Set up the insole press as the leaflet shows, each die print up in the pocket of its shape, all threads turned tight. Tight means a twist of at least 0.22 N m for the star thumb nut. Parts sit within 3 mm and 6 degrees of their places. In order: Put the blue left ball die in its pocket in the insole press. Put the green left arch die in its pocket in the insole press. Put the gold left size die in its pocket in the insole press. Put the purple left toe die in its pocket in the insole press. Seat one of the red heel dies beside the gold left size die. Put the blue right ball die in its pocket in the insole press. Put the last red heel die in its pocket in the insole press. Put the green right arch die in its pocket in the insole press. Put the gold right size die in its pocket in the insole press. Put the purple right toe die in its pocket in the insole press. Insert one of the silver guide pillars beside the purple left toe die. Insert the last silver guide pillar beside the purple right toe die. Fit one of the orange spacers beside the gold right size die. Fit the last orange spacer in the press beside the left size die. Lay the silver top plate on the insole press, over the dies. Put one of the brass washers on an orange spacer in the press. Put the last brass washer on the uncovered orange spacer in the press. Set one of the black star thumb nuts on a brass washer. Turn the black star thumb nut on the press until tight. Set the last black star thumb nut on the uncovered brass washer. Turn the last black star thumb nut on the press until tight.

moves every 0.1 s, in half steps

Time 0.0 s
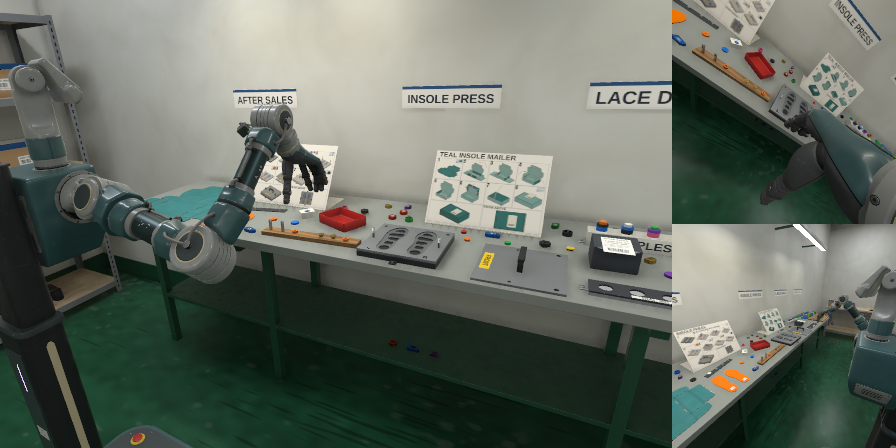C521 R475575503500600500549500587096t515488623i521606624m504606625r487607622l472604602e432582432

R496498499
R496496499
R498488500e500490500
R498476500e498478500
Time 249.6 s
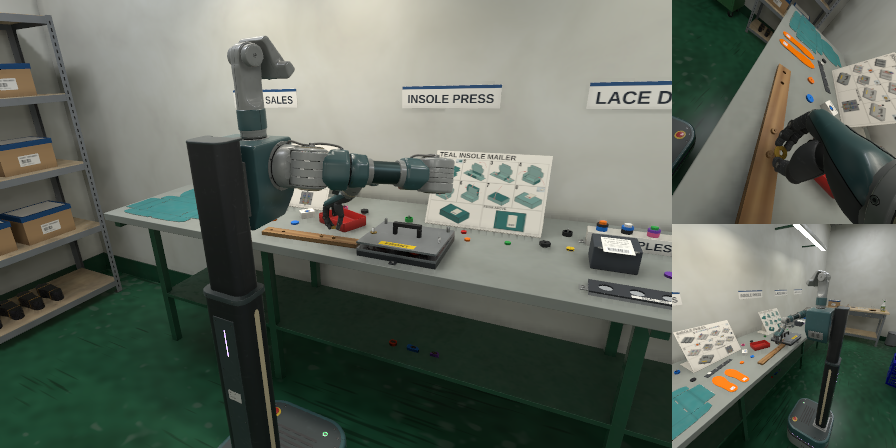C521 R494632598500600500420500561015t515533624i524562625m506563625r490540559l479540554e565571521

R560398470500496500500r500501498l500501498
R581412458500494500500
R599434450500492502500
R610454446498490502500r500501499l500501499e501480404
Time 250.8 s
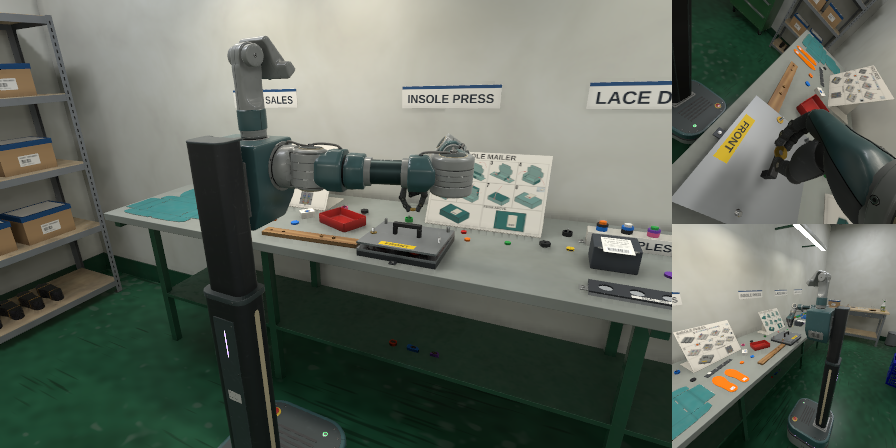C521 R562612569499600501410499543015t514533624i523562625m506564625r490542556l478542551e564561484

R596544464498482498500
R570556468498484498500
R542560478498488498500
R521556488498492498500
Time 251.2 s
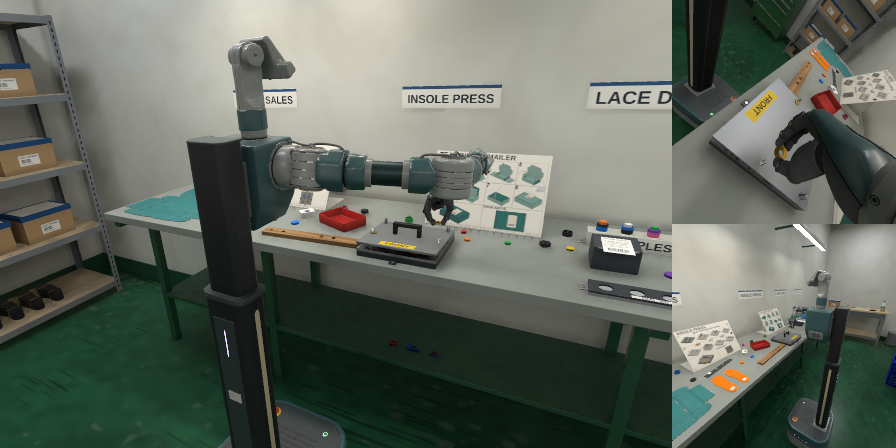C521 R579622563499600501405499532015t514533624i523562625m506564625r490542556l478542551e565564488

R507548495
R503540497
R498522498
hold
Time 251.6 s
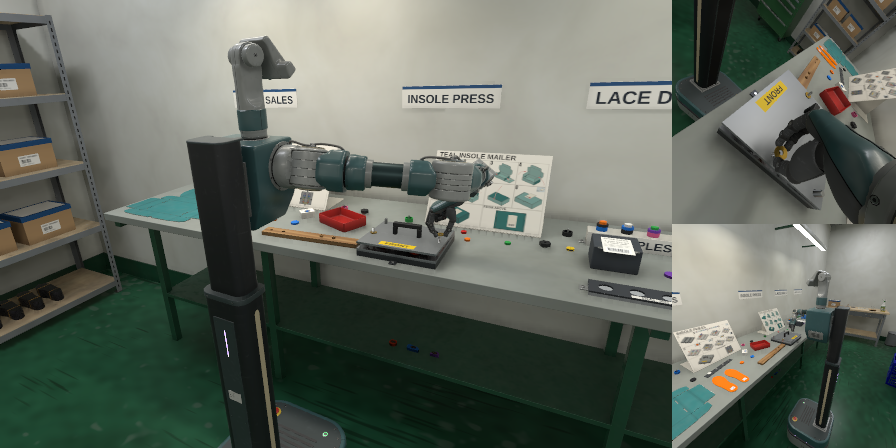C521 R580631562500600500405500531015t514533624i523562625m506564625r490542556l478542551e565566489

hold
R498498500
hold
R497502497
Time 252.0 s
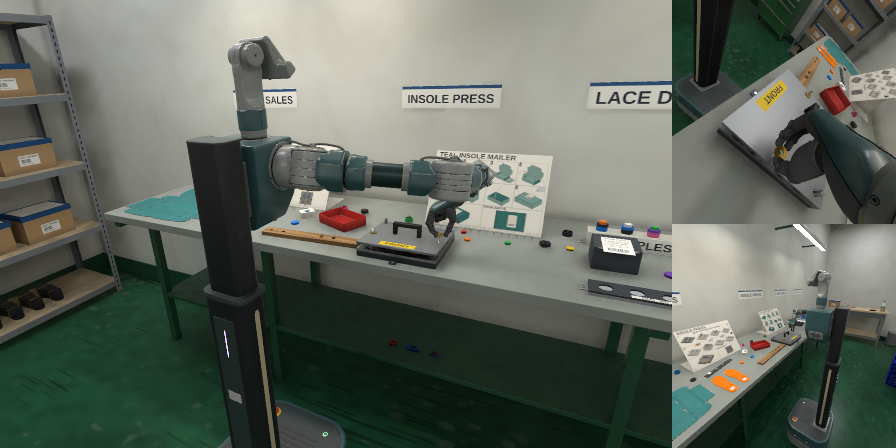C521 R580631562500600500405500531015t514533624i523562625m506564625r490542556l478542551e565566489

R497504497
R496504499
R496504501
R495504503
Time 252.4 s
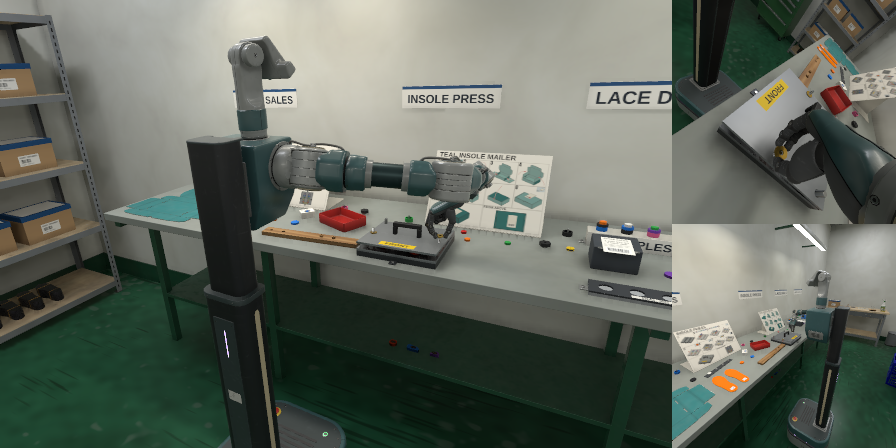C521 R580632562500600500405500531015t514533624i523562625m506564625r490542556l478542551e565567489

R496504501
R496506501
R496506499
R496506499
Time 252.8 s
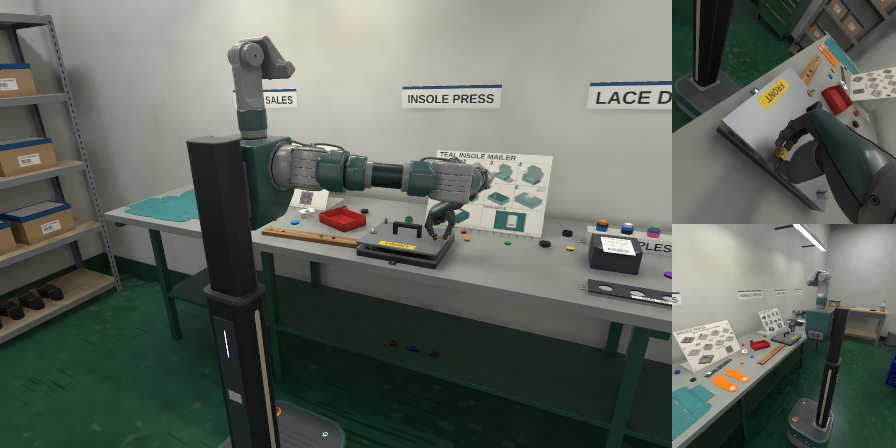C521 R580633563500600500405500531015t514533624i523562625m506564625r490542556l478542551e565567490

R498506498e501496504
hold
hold
Rt502514496i499492497r500501499
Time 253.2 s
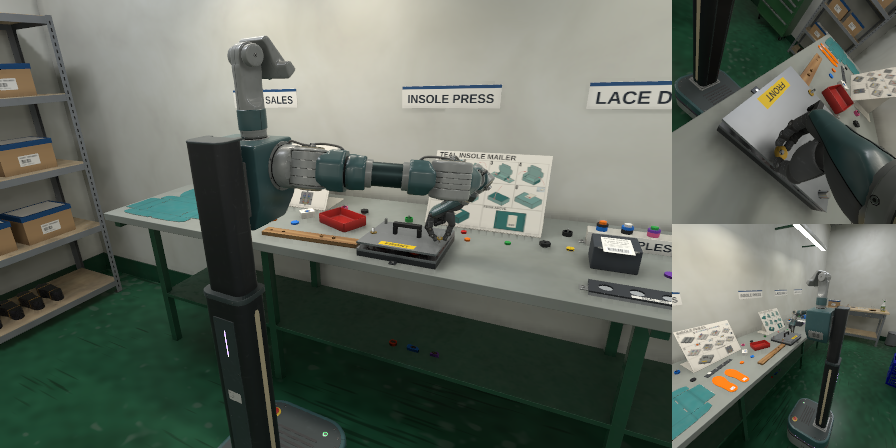C521 R580634563500600500405500531015t514533624i523562625m506564625r490542556l478542551e565566490

hold
hold
R496502499
R494506501
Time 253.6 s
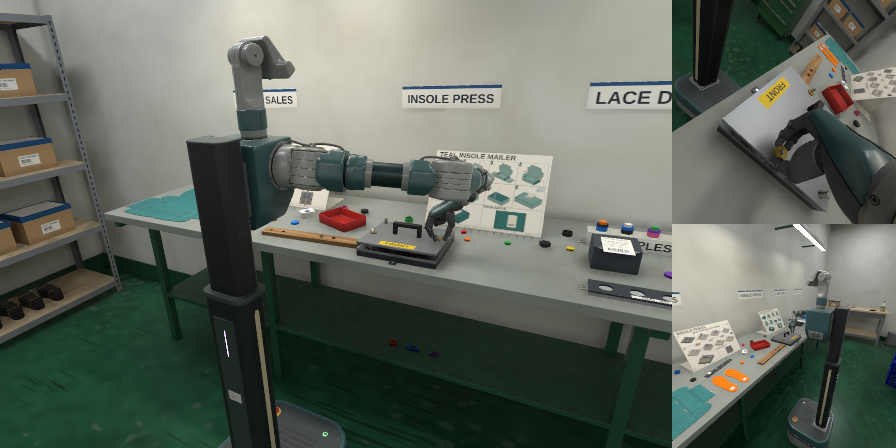C521 R580635563500600500405500531015t514533624i524561625m506564625r490543556l478542551e565566490

R494506501
hold
Rt503515495
hold
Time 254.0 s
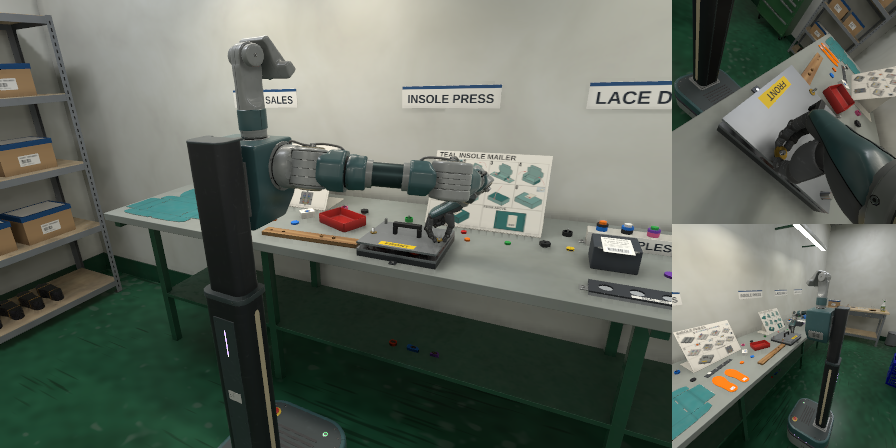C521 R579635563500600500405500531015t514533624i524561625m506564625r490543556l478542551e565567490

hold
R498498500
hold
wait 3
R498502500
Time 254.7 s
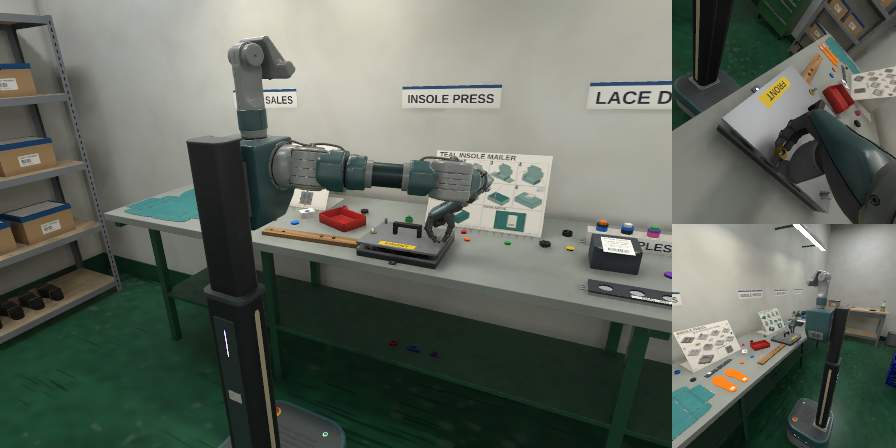C521 R579635563500600500405500531015t515533624i524562625m506563625r490543556l478542551e565567490

R498504500t501511497i499494499m500494498
Rt500504499i499498499m500498499
R496500499t500499500i500500499m500501500
Rt500499500i500501500m500501500
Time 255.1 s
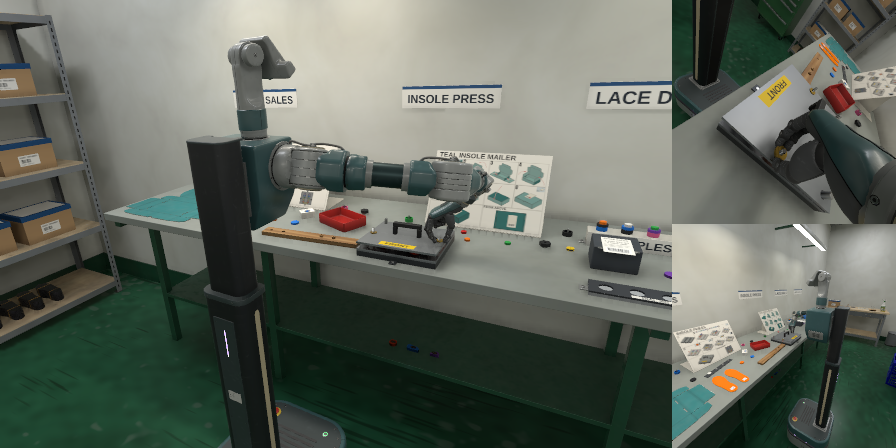C521 R579636563500600500405500531017t515531624i524562625m506564625r490543556l478542551e565567491

Rt500499500i500502500m500502500
Rt500498500i500503500m500502500
Rt500494500i500506500m500505500r500499501l500499501
Ri500506501r500499502
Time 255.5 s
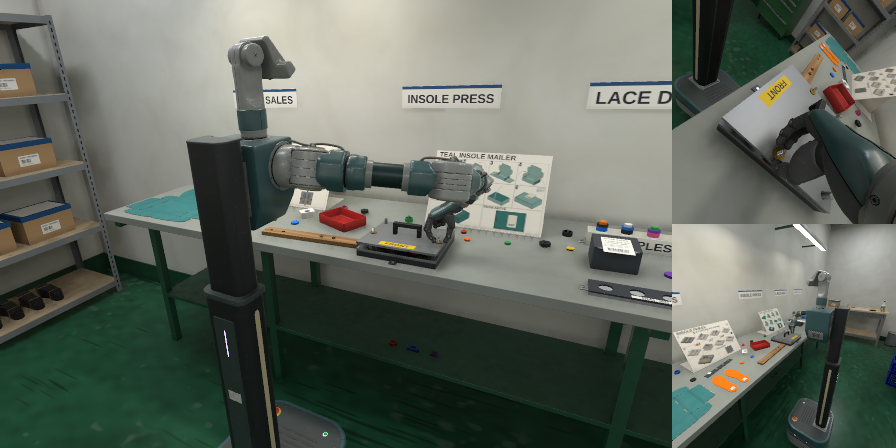C521 R579636563500600500405500531024t515528624i524566624m506567625r490543556l478541551e565567491

Ri500505501m500502500r500498506l501498505
Ri500505501r500499504l501499504
R498498500l501498504
R498488500i500504501r500500502l500500504
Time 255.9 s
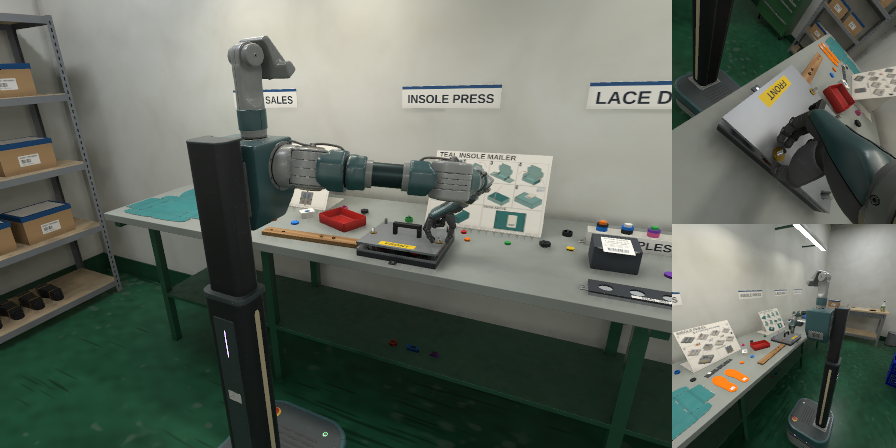C521 R579636563500600500405500531031t514524624i524571625m506570625r490541561l479539556e565567491

R496478499l500500504
R496478499i500498500r500500502l500500502
R496482499r500500502l501500501
R500480498r500500502
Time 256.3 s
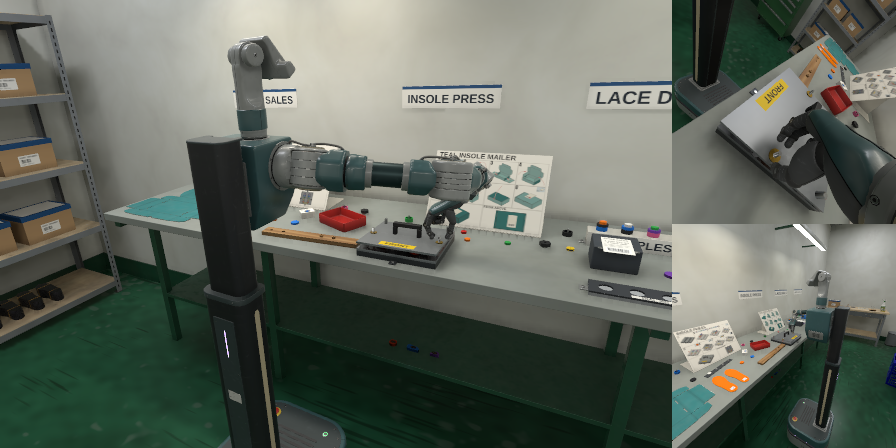C521 R579633563500600500405500531032t514524624i524572626m506570625r490541563l478539559e565566490

R508476493r500500502
R524480485
R538486478
R535492479
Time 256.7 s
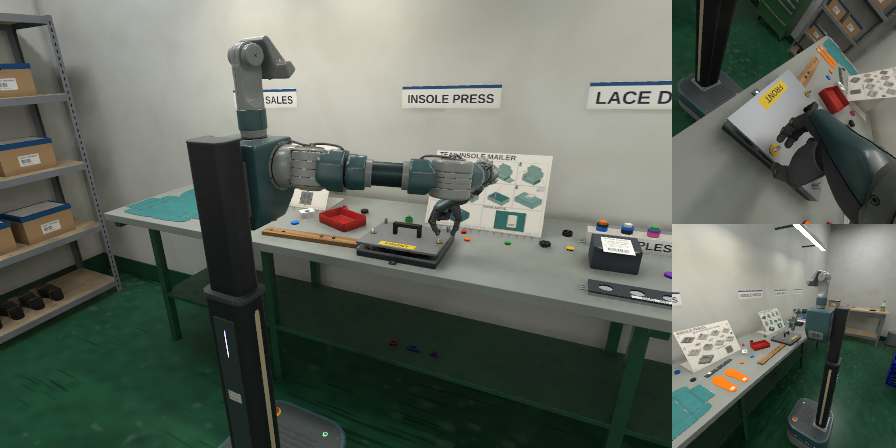C521 R584629560500600500405500531031t514524624i524570626m506570625r490541565l479539559e565565490

R526496485
R512498492
hold
hold
hold
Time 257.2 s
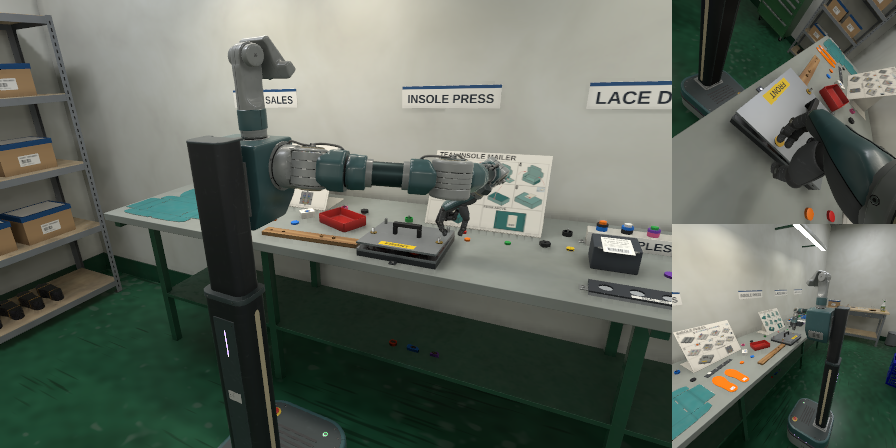C521 R588628558500600500405500531031t514524624i524570626m506570625r490541565l479539559e565566490

Rt501499500i500501500
Rt500491502i498510502m500493496
Rt500479502i496523502m499478478
Rt500471500i494529499m500477463
Rt501474497i495523496m502485460
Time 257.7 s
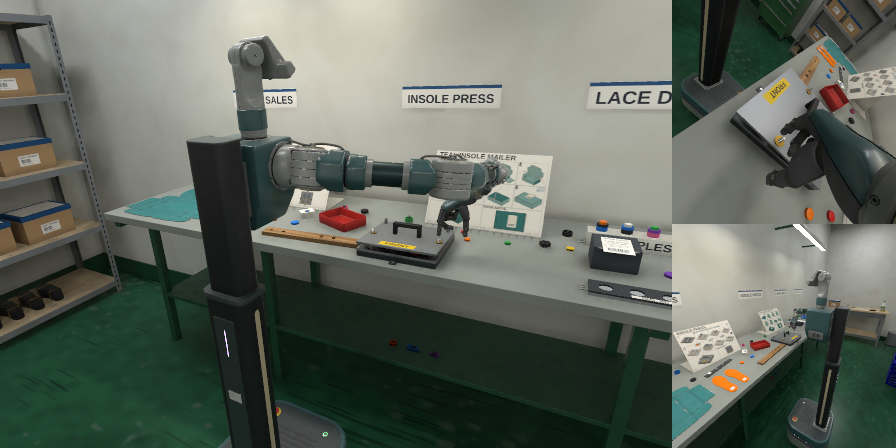C521 R588628558500600500405500531052t515504626i520594628m505548602r490541565l479539559e565566490

Ri495512496m502496474
Rm500500488
Rm500500495
hold
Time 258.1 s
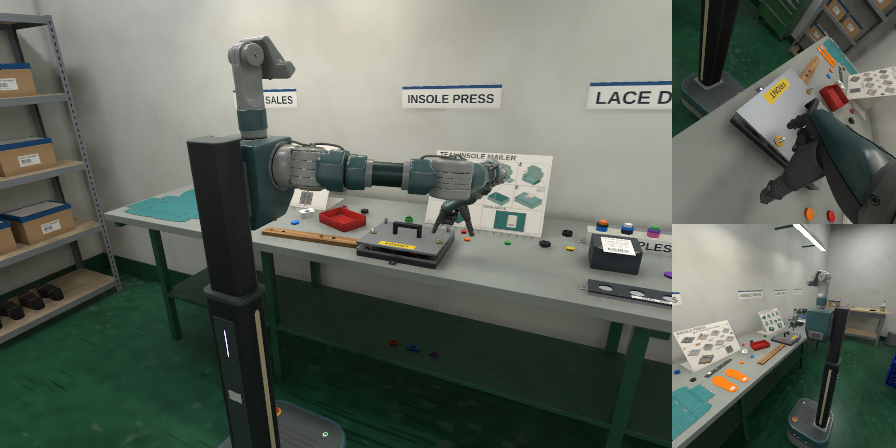C521 R588628558500600500405500531072t515488623i515606624m506544575r490541565l479539559e565566490

R496494509502506500500
R496486528502520500500
R489482559500538500500
R479482594498556500500
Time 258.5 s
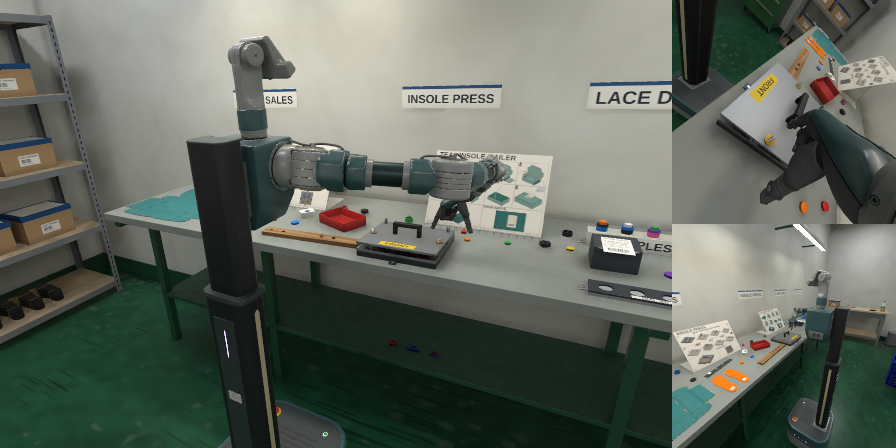C521 R588626564500600500410500544072t515488623i515606624m506544574r490541565l479539559e566565491

R466484615500562500500t500505501i500489502e503496525
R455486623500560498500t500510501i500484502e503494531
R443486621500552498500t500514501i500485501e504494540
R433486618502544500500t499513500i500489500
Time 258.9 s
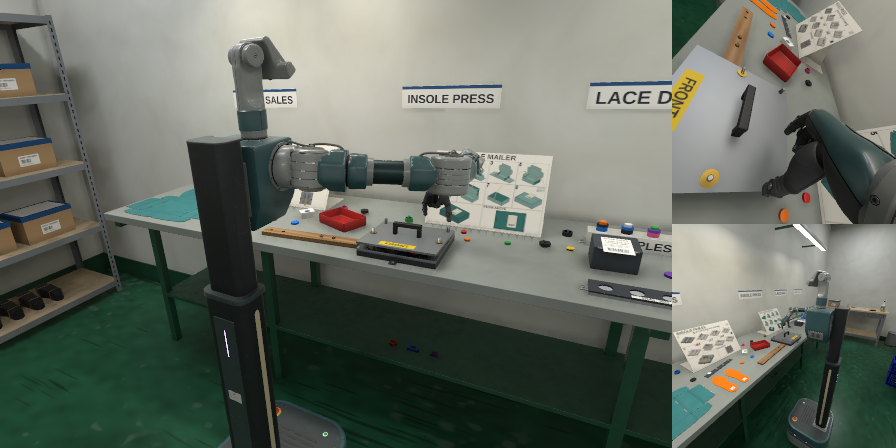C521 R580623590500600499436501577054t516498625i515590626m506544574r490541565l479539559e567565499

R430488616502538500500t499512500i500489500
R426492613502534498500t500512500i500490500
R424494612500534498500t500510500i500496500e495492577
R424496614500534500500t500503500i500497500e490488584
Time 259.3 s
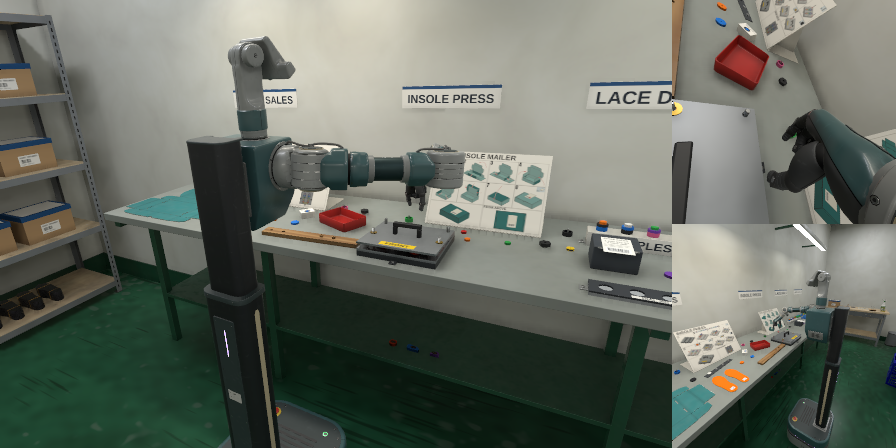C521 R565622614500600499458501591033t515513625i515579626m506544574r490541565l479539559e567564512

R426500615502534500500t500502500e484490591
R426506613502536498500t501500500i500497500
R427508611500536498500t501507499i501492499m500500499r500500499l500500499
R424508612500534498500t500501500i500499500m500500501r500499501l500500501e458486609
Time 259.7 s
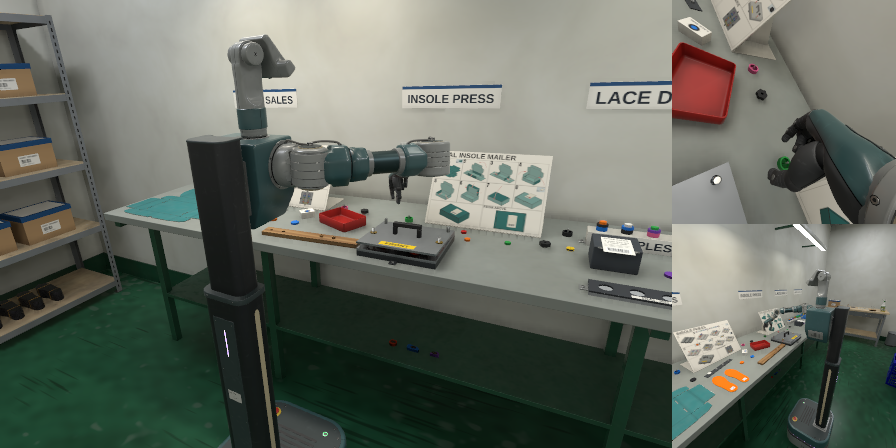C521 R552623635499600500479500598030t515515624i515576626m506544574r490541565l479539559e562562533

R424510612502534498500i500502500m500500501l500500501
R423512608500532498500t499498500r500500501
R425516600500528498500
R430522587500522498500i500501500l500500499e427512590
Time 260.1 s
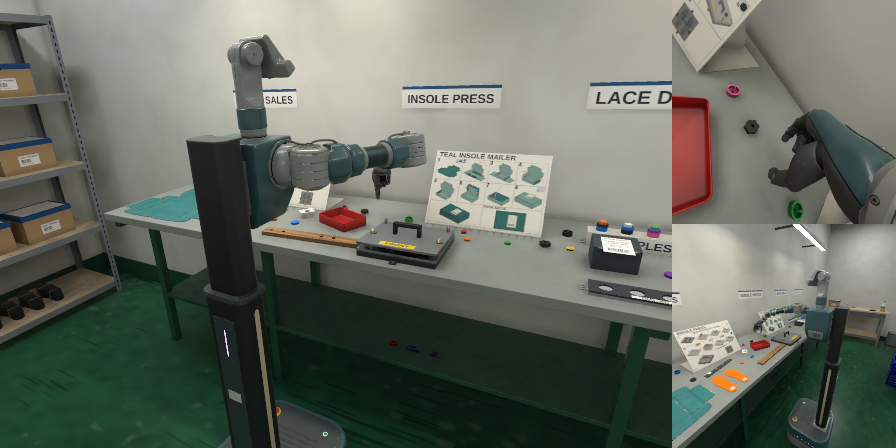C521 R534625661499600499505501600029t515516624i515577625m506544575r490540566l479539560e550561556

R440528569502516498500e432516577
R452534551502510498500
R466538532500506498500
R480540516
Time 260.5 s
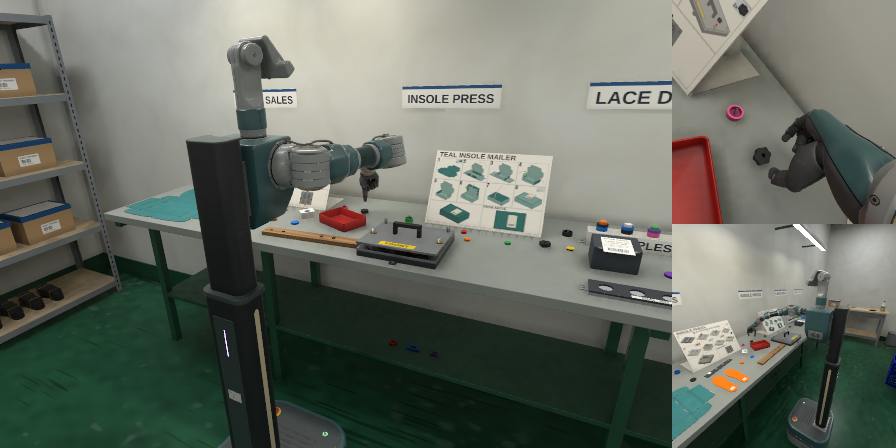C521 R525632672499600500513500599029t515516624i515577625m506544575r490540566l478539559e538564569

R490528506
R494514501
R496502499502500500500
hold
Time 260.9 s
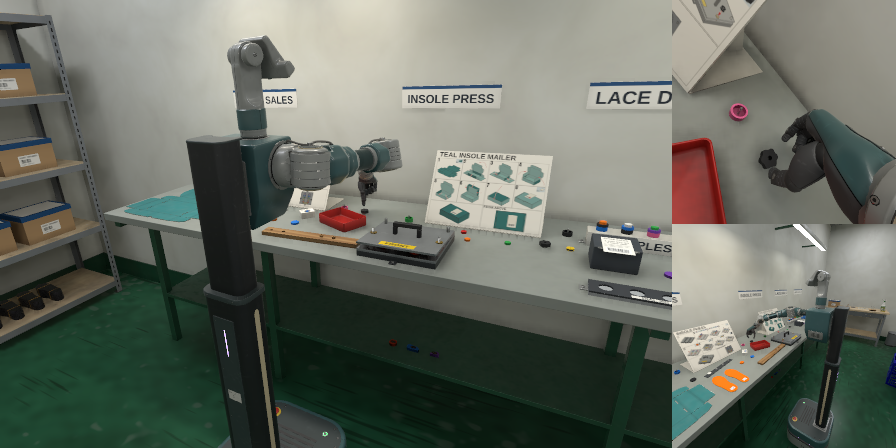C521 R523637674500600499513501599029t515516624i515577625m506544575r490540566l478539559e536567570

hold
R498512498
R498528498
R498534498
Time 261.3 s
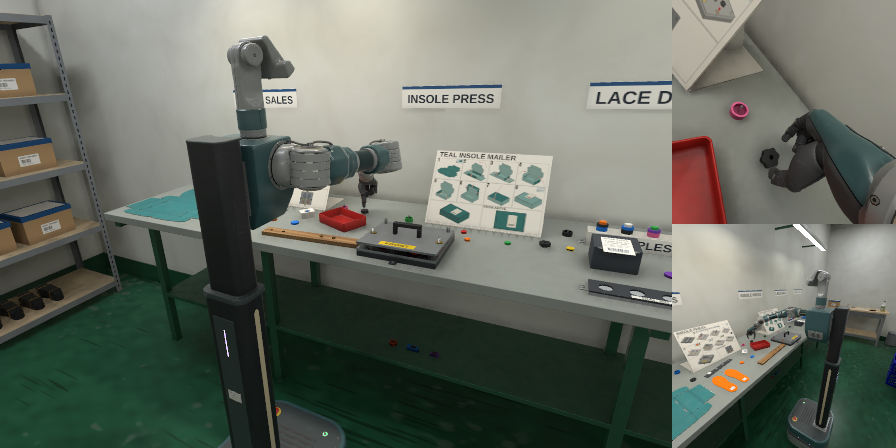C521 R523639674499600500513500599029t515516624i515577625m506544575r490540566l478539559e536569570

R498532498
R498528498500500500500
R497526497t500503500i500497500
R497514497t500508500i500492500
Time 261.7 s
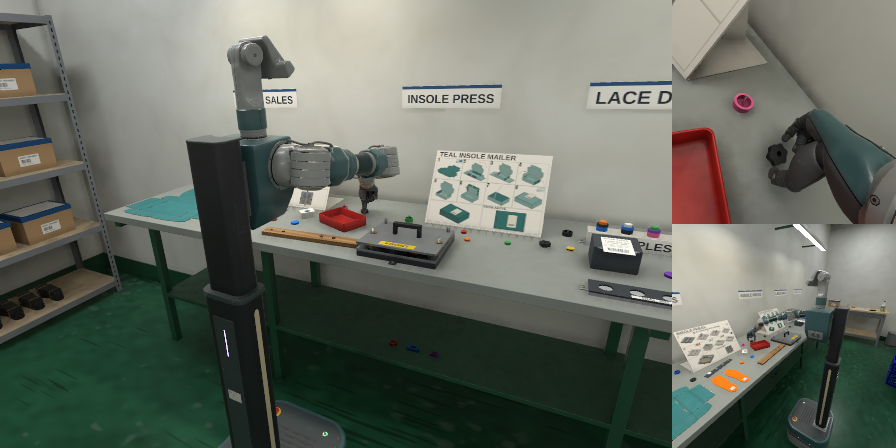C521 R524645674499600500513500599029t515516624i515577625m506544575r490540566l478539559e534573571

Rt500512500i500488500
Rt500511500i500489500
Rt500501500i500498500m500500499
Rt501506498i501492497m500500498r500500498l501500499
